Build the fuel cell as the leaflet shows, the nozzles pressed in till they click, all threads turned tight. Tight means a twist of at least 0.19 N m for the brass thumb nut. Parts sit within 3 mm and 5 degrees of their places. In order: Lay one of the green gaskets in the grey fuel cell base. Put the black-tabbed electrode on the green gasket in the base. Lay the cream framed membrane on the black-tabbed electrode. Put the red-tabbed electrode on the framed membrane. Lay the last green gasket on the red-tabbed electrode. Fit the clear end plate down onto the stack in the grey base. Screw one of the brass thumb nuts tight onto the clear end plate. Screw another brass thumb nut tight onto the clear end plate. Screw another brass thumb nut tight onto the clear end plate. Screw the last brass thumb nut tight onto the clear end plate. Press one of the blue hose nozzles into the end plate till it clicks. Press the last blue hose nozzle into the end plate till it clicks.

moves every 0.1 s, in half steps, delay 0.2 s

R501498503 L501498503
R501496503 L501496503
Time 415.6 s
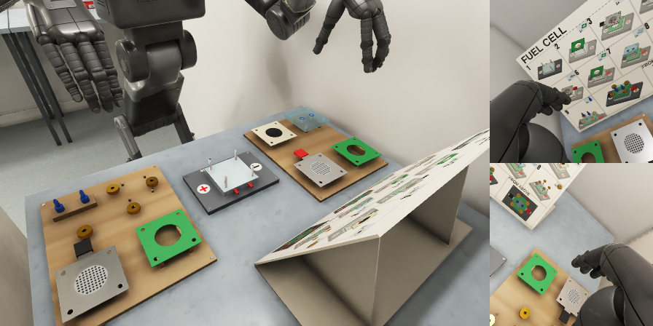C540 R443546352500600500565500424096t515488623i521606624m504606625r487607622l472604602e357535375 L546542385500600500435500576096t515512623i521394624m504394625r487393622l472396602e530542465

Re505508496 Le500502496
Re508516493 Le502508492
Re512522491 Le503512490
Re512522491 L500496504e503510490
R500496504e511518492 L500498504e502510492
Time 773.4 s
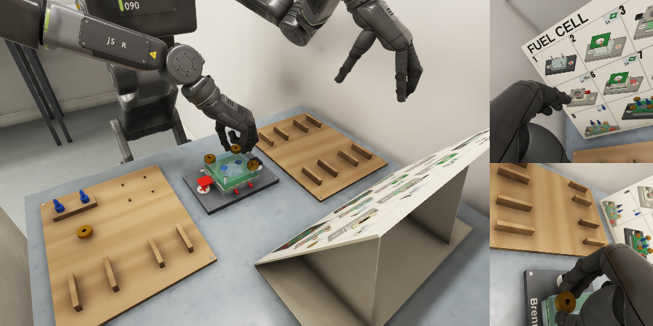C540 R495596382500600500600500497019t515529624i524562626m506564626r490540566l479539559e403515357 L559552373500600500420500560096t515512623i521394624m504394625r487393622l472395602e538543456

R497498498498612499500t506522492i498488496m499487494r500500497l501501497
R498498496500614500500t508522492m499485494r500500497e571542534
R496498495500612500500t512522492m499484493r500500497l500500498
R493496496499582502500t515522492r500500497l500500498
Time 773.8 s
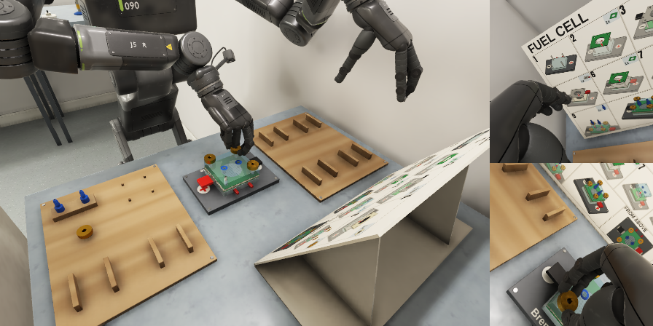C540 R495596383501600501575500433015t507533623i525560625m507565626r490540562l479540555e406531360 L559552373500600500420500559096t515512623i521394624m504394625r487393622l472395602e538543456

R494496498499540502500t518523492l500500498
Ri496488495m498488495r500501498l500501498
Rt519523492i496487495r499501498
hold
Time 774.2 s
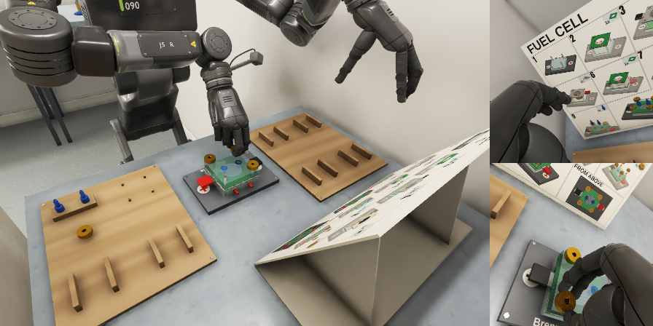C540 R495596382501600500538500407014t506533623i526561625m507562625r491540559l479540553e417536366 L558552373500600500420500560096t515512623i521394624m504394625r487393622l472395602e538543456

R496498499t508515495i497492497m500493497
R496498499500502500500t496503499i500499500m501498500r501500501
Rt494500499i500501500m501500500
Rt496500499i500501500m501501499
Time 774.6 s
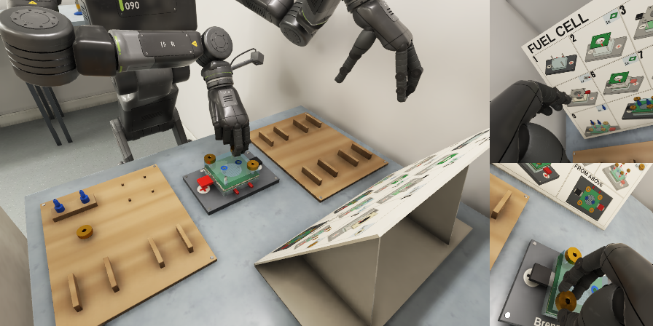C540 R495596382501600500538500407016t513531624i525562625m505563625r490541557l479541552e417536366 L559552373500600500420500560096t515512623i521394624m504394625r487393622l472395602e538543456

Rt498499499i500502500m500501499
Rt499498500i500502500m500502500
Rt502493500i500508499m500507500r499499502l500499502
Rt504492501i499510499m500507500r499499504l500499504
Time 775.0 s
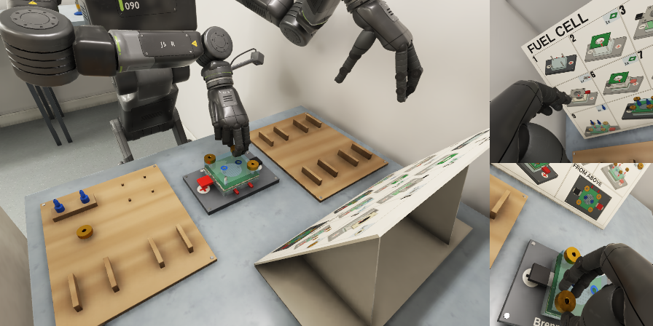C540 R495596382501600500537500407020t508529623i526564626m506565625r491541558l479541552e417536366 L558552373500600500420500560096t515512623i521394624m504394625r487393622l472395602e538543456

Rt505494501i499507500l500499503
Rt504497501i499502500r500499503l500499505
Rt503499500r500500502
Rt502500500i499499500r500500502l500500503
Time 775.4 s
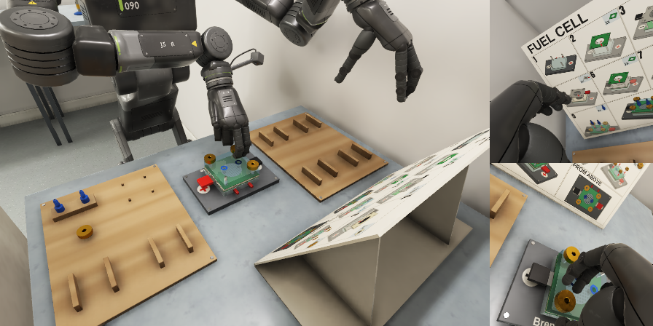C540 R495596382501600500537500407036t512522624i525573625m506572625r490540562l478540555e417536366 L558552373500600500420500560096t515512623i521394624m504394625r487393622l472395602e538543456

R497492501r500500502
R497482501r500500502l501500501
R497472501
R497468501r500501501e499480494
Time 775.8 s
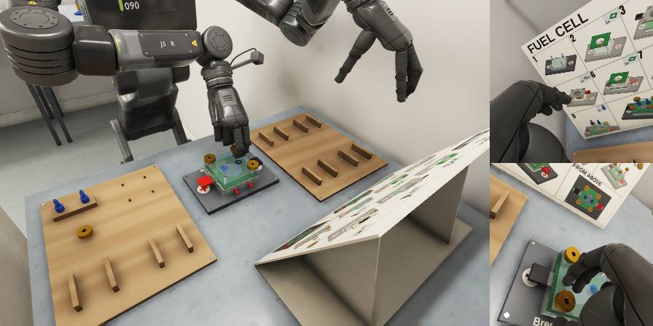C540 R495595382501600500537500407036t514521624i524572625m506572625r490540564l478539559e417536366 L559552373500600500420500560096t515512623i521394624m504394625r487393622l472395602e538543456

R497472501e501480496
R497482501
hold
R497498501
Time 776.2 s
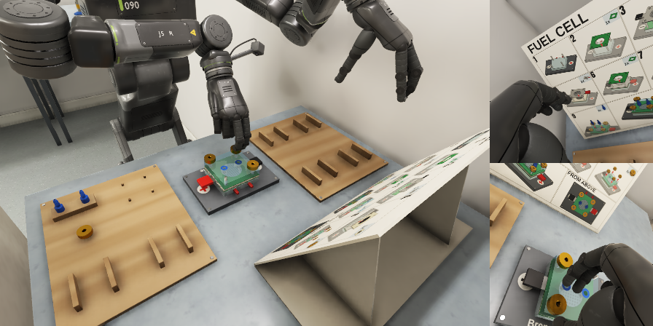C540 R495590382501600500537500407036t515521624i524572625m506572625r490540566l479539559e417533365 L558552373500600500420500560096t515512623i521394624m504394625r487393622l472395602e538543456

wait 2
R485498490500502500500
R467500478500504500500
R445500460500506500500
R429502448500508500500e432492471
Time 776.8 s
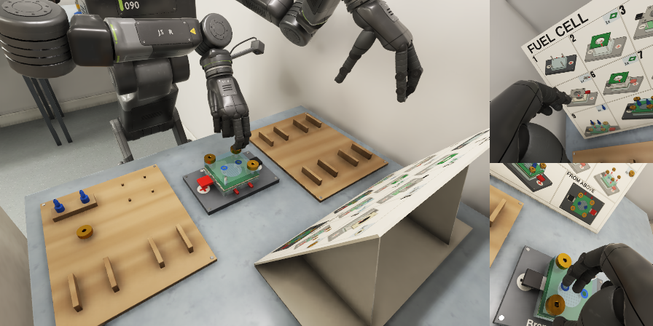C540 R494590381501600500536500407036t515521624i524572625m506572625r490540566l479539559e417532365 L559552373500600500420500560096t515512623i521394624m504394625r487393622l472395602e538543456

R420500439500510500500
R419500438500510500500
R419502441500510500500
R424502444500510500500
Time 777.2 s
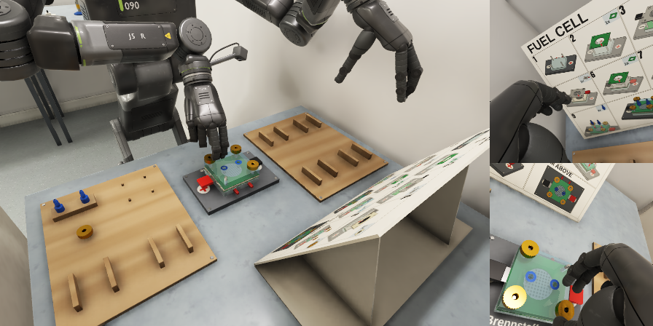C540 R482590372501600500531500405036t515521624i524572625m506572625r490540566l479539559e404531359 L558552373500600500420500560096t515512623i521394624m504394625r487393622l472395602e538543456

R436500452500508500500e433492491
R451500465500506500500e453488495
R472500481499504502500
R487498494
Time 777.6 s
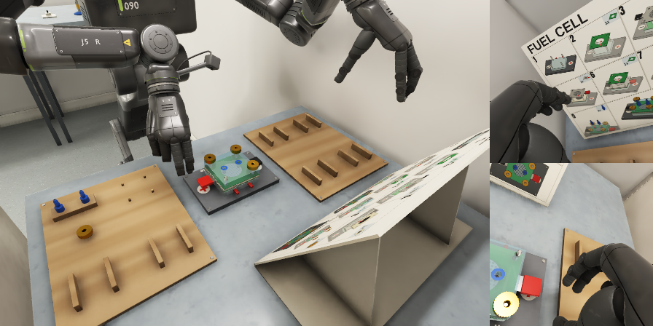C540 R467591360501600500525500403036t515521624i524572625m506572625r490540566l479539559e387531356 L558551373500600500420500560096t515512623i521394624m504394625r487393622l472395602e538543456

hold
R499498502
hold
hold
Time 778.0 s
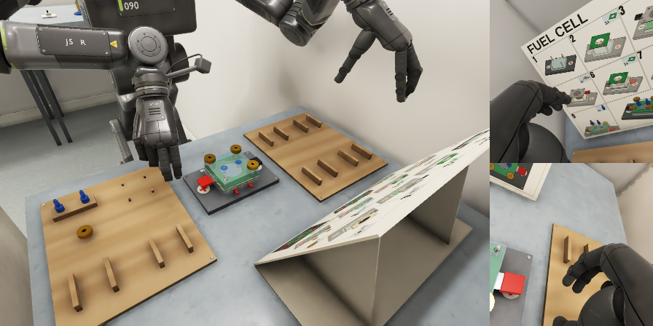C540 R463591358500600500523500403036t515521624i524572625m506572625r490540566l479539559e384529356 L558552373500600500420500560096t515512623i521394624m504394625r487393622l472395602e538543456

hold
Re494530506
Re488564514
Re485584522
Re488590528
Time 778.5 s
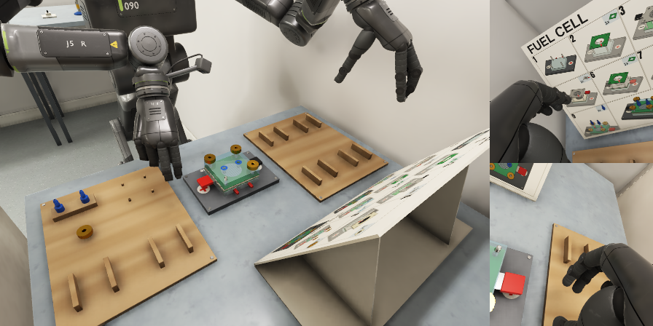C540 R464591358500600500524500403036t515521624i524572625m506572625r490540566l479539559e383531356 L558552373500600500420500560096t515512623i521394624m504394625r487393622l472395602e538543456

R500498500e494590534
Re498588539
Re503584546
Re507582551
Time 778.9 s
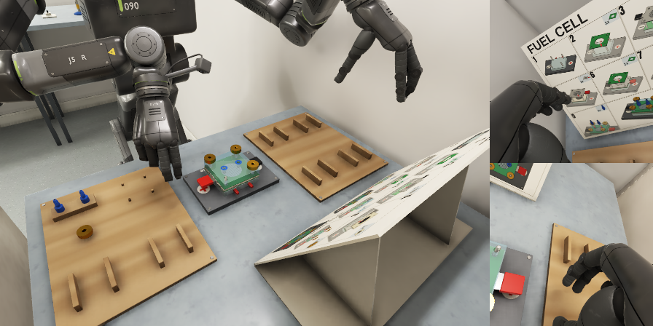C540 R464591358500600500523500403036t515521624i524572625m506572625r490540566l479539559e381549361 L558551373500600500420500560096t515512623i521394624m504394625r487393622l472395602e538543456

Re511580556
Re516578562
R499498502e523574566
Re527570571
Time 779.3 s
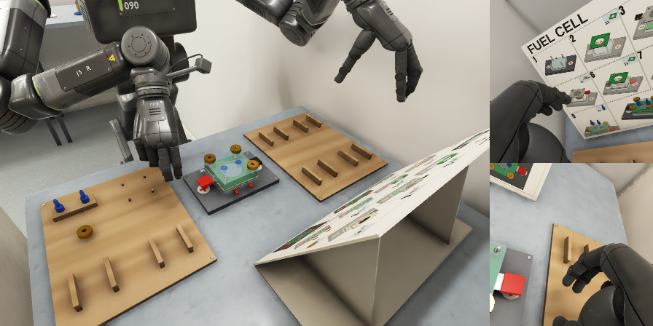C540 R464591358500600500524500403036t515521624i524572625m506572625r490540566l479539559e382565371 L558552373500600500420500560096t515512623i521394624m504394625r487393622l472395602e538543456

Re532564574
R497498501e538558579
Re542552584
Re548546586
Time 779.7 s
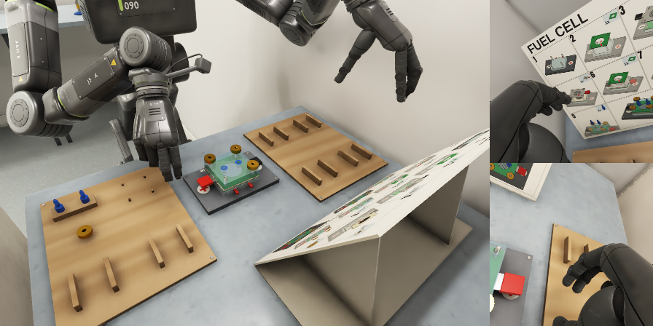C540 R464591358500600500524500403036t515521624i524572625m506572625r490540566l479539559e388579385 L558552373500600500420500560096t515512623i521394624m504394625r487393622l472395602e538543456

Re553536589
R499500502e552526581
Re531514550
R497500501
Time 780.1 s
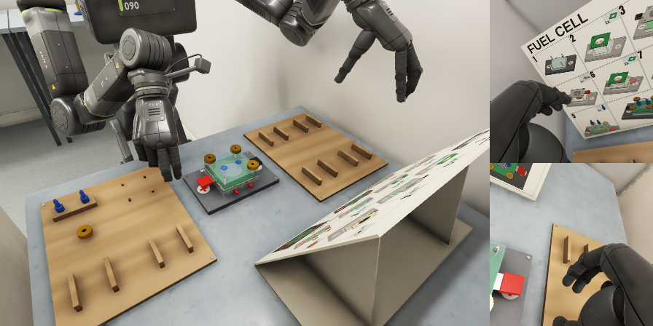C540 R464591358500600500524500403036t515521624i524572625m506572625r490540566l479539559e397588402 L558552373500600500420500560096t515512623i521394624m504394625r487393622l472395602e538543456

hold
R497498501
hold
R496498499500502500500
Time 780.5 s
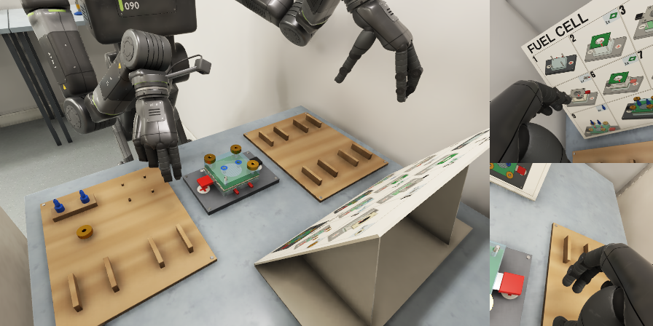C540 R464591357500600500524500403036t515521624i524572625m506572625r490540566l479539559e401590409 L558552373500600500420500560096t515512623i521394624m504394625r487393622l472395602e538543456

R477498484500504500500
R453500466500506500500
R428502446500508500500e436496459
R413502436500510500500e416490446
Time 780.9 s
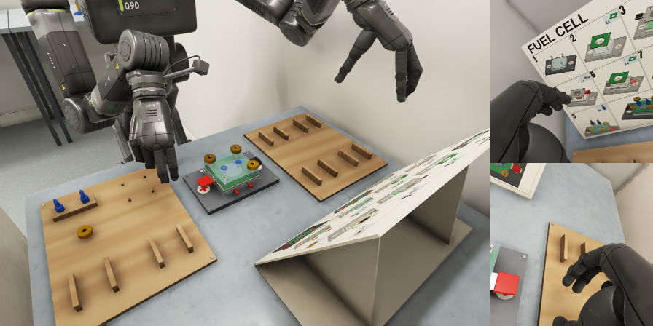C540 R461591356500600500522500402036t515521624i524572625m506572625r490540566l479539559e400590408 L559552373500600500420500560096t515512623i521394624m504394625r487393622l472395602e538543456

R402502427500512500500e418490457
R404508428501512498500e432494479
R407520430500512500500
R413528436498512499500
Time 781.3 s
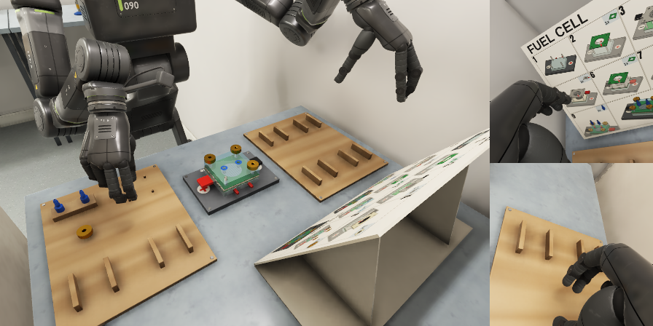C540 R444592342500600500515500401036t515521624i524572625m506572625r490540566l479539559e386589400 L558552373500600500420500560096t515512623i521394624m504394625r487393622l472395602e538543456

R428532449500510500500
R448528463499508502500
R473518479
hold
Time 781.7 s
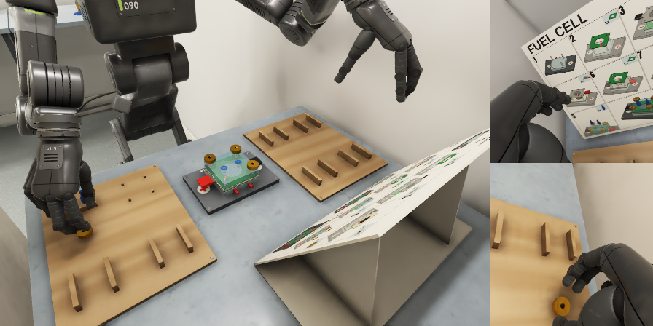C540 R428598330500600501508501400036t515521624i524572625m506572625r490540566l479539559e375589400 L558552373500600500420500560096t515512623i521394624m504394625r487393622l472395602e538543456

hold
hold
hold
hold
